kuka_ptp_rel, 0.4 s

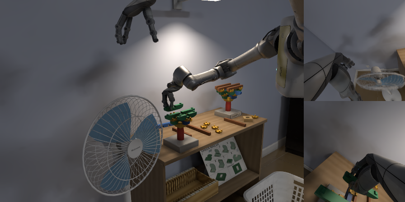R joints 47 45 -62 108 25 -97 99, 657 -241 234, -2 -4 -100, 82 -58 1, 13, tips 16 35 134, 26 63 135, 7 64 136, -11 47 60. L joints -49 136 71 116 92 -63 63, 600 271 629, 0 0 -100, -100 0 0, 104, tips 9 10 133, 25 -112 135, 6 -113 135, -11 -113 131. Torso joints 886. Base. Camera 272 1029 629, 35 -90 -26, -94 -35 -5

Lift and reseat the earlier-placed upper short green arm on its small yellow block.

R: PTP_REL {A1 -0.84, A2 -0.65, A3 -1.22, A4 -1.23, A5 -1.75, A6 1.48, A7 -0.45}
R: GRIP(0.2)
